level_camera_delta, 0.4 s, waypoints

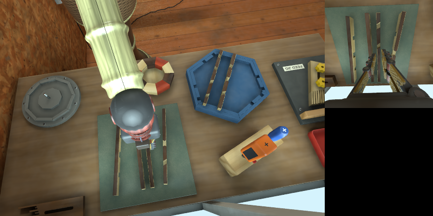R -66 620 157, 0 100 2, 98 0 17, 18. Camera 702, -2 91 41, 100 2 0

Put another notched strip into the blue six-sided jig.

R501538497498504500500
